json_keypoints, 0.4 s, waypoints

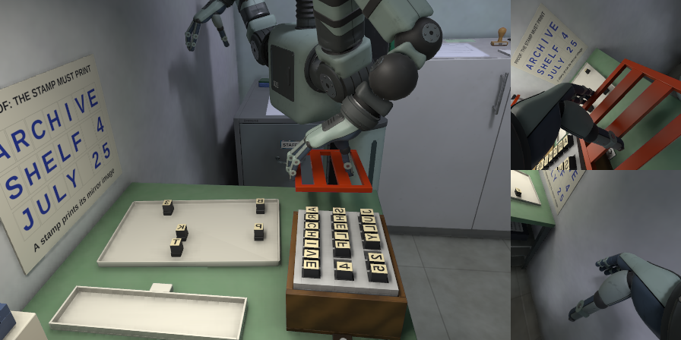R 282 -140 251, 0 0 -100, 100 0 0, 81, tips 13 -10 103, 18 89 104, 3 90 105, -11 90 102. L 231 387 99, 1 -3 -100, -89 46 -2, 81, tips 14 11 103, 18 -91 103, 3 -91 103, -10 -90 102. Base. Camera 547 906 425, -30 -83 -47, -93 37 -5
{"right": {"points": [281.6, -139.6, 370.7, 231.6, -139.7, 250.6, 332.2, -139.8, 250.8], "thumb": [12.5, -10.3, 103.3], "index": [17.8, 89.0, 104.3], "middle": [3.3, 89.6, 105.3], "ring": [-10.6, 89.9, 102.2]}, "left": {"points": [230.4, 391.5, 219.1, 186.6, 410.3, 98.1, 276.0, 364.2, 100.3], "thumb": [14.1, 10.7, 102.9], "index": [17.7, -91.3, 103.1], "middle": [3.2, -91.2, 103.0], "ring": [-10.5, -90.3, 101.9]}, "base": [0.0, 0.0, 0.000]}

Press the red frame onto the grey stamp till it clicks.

{"right": {"points": [282.7, -138.7, 370.7, 232.3, -138.7, 250.8, 332.9, -138.7, 250.6]}, "left": {"points": [248.8, 438.0, 239.1, 207.1, 455.7, 118.2, 292.0, 412.0, 120.3], "thumb": [10.0, -13.3, 104.9], "index": [17.5, -71.0, 107.5], "middle": [3.4, -86.0, 103.8], "ring": [-10.5, -82.1, 103.8]}, "base": [-0.7, 0.0, 0.000]}
